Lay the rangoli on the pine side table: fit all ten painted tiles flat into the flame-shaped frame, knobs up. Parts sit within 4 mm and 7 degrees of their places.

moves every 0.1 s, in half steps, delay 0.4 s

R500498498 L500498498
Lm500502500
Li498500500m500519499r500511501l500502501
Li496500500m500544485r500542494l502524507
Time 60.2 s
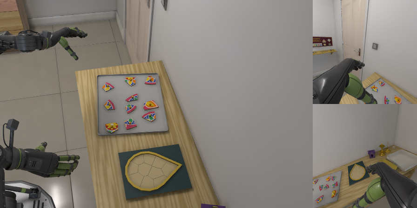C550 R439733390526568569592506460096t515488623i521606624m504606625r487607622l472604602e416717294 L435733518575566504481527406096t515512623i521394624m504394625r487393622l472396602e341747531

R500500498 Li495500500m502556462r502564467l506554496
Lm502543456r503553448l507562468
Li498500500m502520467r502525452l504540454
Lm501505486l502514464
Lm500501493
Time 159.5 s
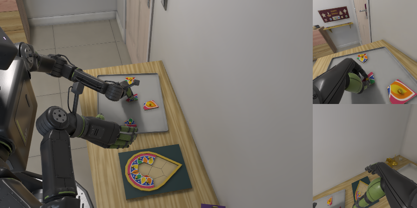C550 R484703399527568568590506458096t515488623i521606624m504606625r487607622l472604602e458688304 L491810519545589511524500403000t515464624i516442625m506457574r490460566l479461559e406762516

L498474500m500500497r500500497l500500498
L500482498
Lm500500497r499499498l500499498
hold
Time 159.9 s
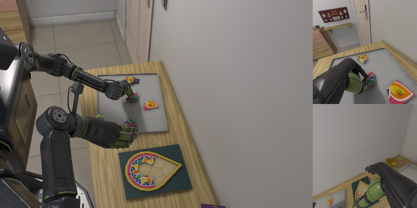C550 R484703399527568568590506458096t515488623i521606624m504606625r487607622l472604602e458688304 L491808519545589511524500403000t515463624i516443625m506456570r490460562l479460556e406761518

hold
L500494500500504500500
L500488502500510500500m500499499r500498499l500499499
L502482504500518500500
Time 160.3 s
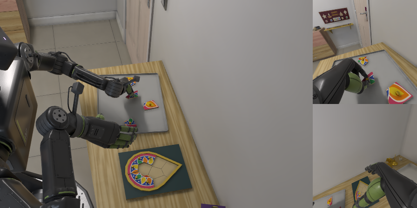C550 R484703399527568568590506458096t515488623i521606624m504606625r487607622l472604602e458688304 L491804519545589511524500403000t515463624i516443625m506456566r490459559l479460553e406760519

L505476508500526500500
L507474511500532500500
L509476513500534500500
L511480513500536500500
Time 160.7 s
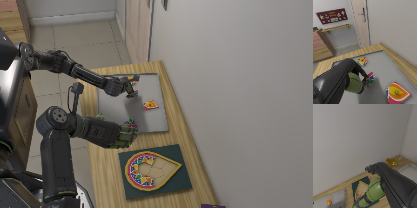C550 R484703399527568568590506458096t515488623i521606624m504606625r487607622l472604602e458688304 L492803519545589509519500402000t515463624i516443625m506456565r490458558l478459552e406759520

L511484513500536498500
L511490513500534498500
L511494513500534500500e485458528
L511498513500536500500e489456525
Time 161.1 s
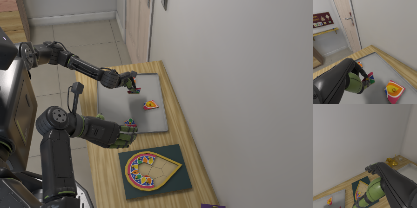C550 R484703399527568568590506458096t515488623i521606624m504606625r487607622l472604602e458688304 L494798521546589498495500400000t515463624i516443625m506455564r490457557l478458552e401752526

L514498515500536500500
L513498513500534500500
L511498513500534500500
L511504513500534500500
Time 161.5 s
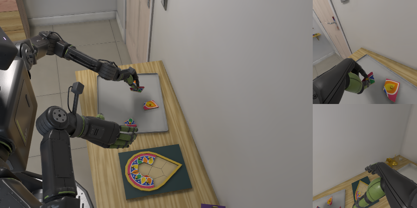C550 R484703399527568568590506458096t515488623i521606624m504606625r487607622l472604602e458688304 L496797523544589487472500404000t515463624i516443625m506455564r490457557l478458552e397744533

L511512511500532498500
L509524509500528498500
L507534507500524500500
L506538503500518500500
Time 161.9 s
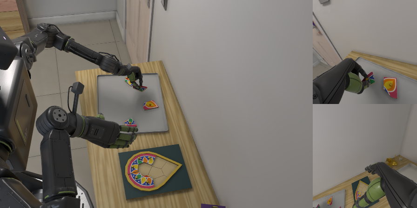C550 R484703399527568568590506458096t515488623i521606624m504606625r487607622l472604602e458688304 L499797526539589476448500415000t515463624i516443625m506455564r490457557l478458552e395736537

L502536502500510498500
L500530500500504498500
L498520500500502500500
L498508498
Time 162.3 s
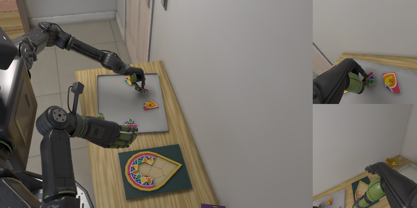C550 R484703399527568568590506458096t515488623i521606624m504606625r487607622l472604602e458688304 L502804528533589467430500429000t515463624i516443625m506455564r490457557l478458552e397735537

hold
hold
hold
Lt500497499i500503499
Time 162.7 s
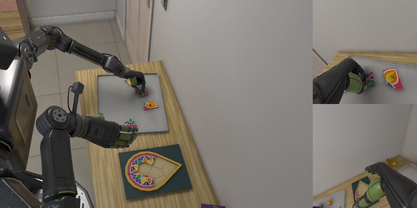C550 R484703399527568568590506458096t515488623i521606624m504606625r487607622l472604602e458688304 L502810528532588466427500432000t515463624i516443625m506455564r490457557l478458552e398738536

Lt501500500i500501500
Lt500502500i500498500
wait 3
L500494498t500508500i499493500m500501503r500501502l500501502
L500486498m500501505r500502504l501502503
L498476498502498500500i499493500m500499505r500500504l500501502
L498470498502496500500m500499504r500500504l501502503
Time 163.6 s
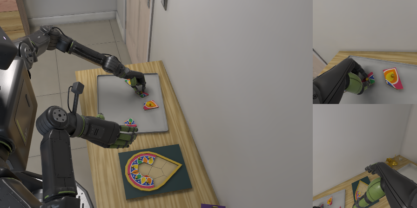C550 R484703399527568568590506458096t515488623i521606624m504606625r487607622l472604602e458688304 L502810528532588466427500432002t515465624i516441625m506455564r490457557l478458552e398738535

L496468496500490500500t500502500m500499503r500500503l501502503
L492468497500480500500
L488476497500472500500m500500502r500500502l500500502
L488484497500468500500r500500502e496510496
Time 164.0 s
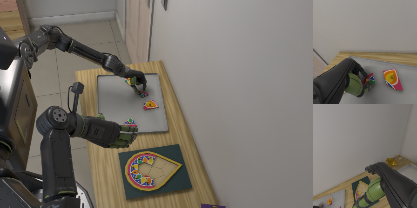C550 R484703399527568568590506458096t515488623i521606624m504606625r487607622l472604602e458688304 L502808528532588466427500431012t515472624i515434625m507456569r490459561l478460554e398737536

L486492497500466500500l500500501
L483496496500464500500m500501501r500501501l500500501
L483500496500464500500r500501501l500500501
L484498498502466500500m500501501
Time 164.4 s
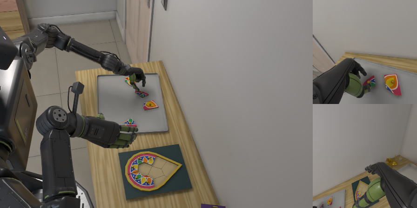C550 R484703399527568568590506458096t515488623i521606624m504606625r487607622l472604602e458688304 L501802528536589471438500422015t515474624i515433625m507455571r490459564l479462557e396737536

L484498498502468502500m500500501
L485500495500468502500l501499501
L490500497500472500500
L492500497500478500500
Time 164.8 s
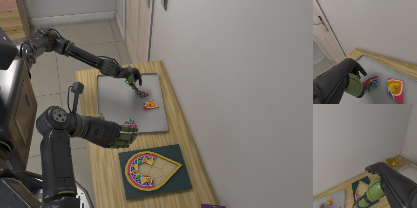C550 R484703399527568568590506458096t515488623i521606624m504606625r487607622l472604602e458688304 L498802529543589482460500408015t515474624i515433625m507456573r490459565l478462559e395741534

L494498497500486500500
L496498498500492500500
L498498498500496500500
hold
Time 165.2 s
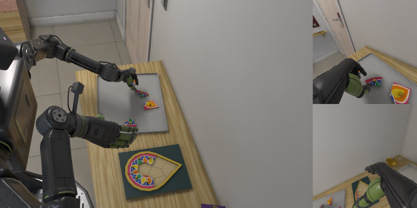C550 R484703399527568568590506458096t515488623i521606624m504606625r487607622l472604602e458688304 L495802529545589492483500401015t515474624i515433625m507456573r490460566l479461559e397748530

hold
hold
hold
hold
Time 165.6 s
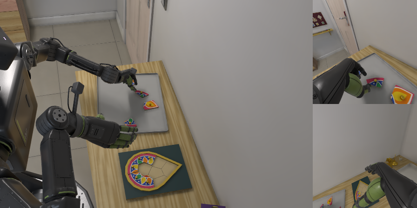C550 R484703399527568568590506458096t515488623i521606624m504606625r487607622l472604602e458688304 L495802529545589496491500400015t515474624i515433625m507456574r490460566l479461560e398750529

L510506497t500496500i500504500
L523516494
L529526491
L527528493t500498500i500502500l500500499
L520522496t500498500i500503500l500501500e521512486
L510514497t500497500i500504500e513504493
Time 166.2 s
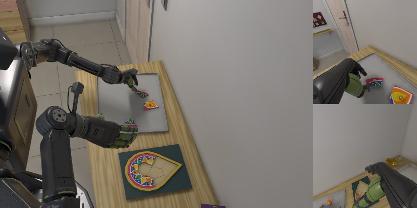C550 R484703399527568568590506458096t515488623i521606624m504606625r487607622l472604602e458688304 L496804528545589496490500400012t515472624i515434625m507456574r490460566l479461560e399750528

L502506500t500497500i500504500
Lt500497500i501504500
Lt500497500i501504500l500499500
Lt500497500i501504500
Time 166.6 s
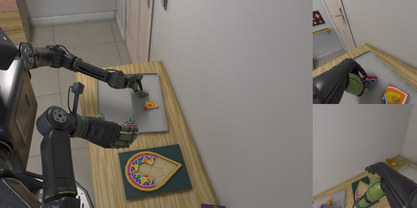C550 R484703399527568568590506458096t515488623i521606624m504606625r487607622l472604602e458688304 L502809527545589496490500400007t515469624i515438625m507456574r490460566l479461559e404755524

Lt500502500i500504500
Lt499500500i500501500
L498496498t500495498i500504498m500501499r500500499l500500499
L498494498t501492498i501505497m500500497r500500497l501500497
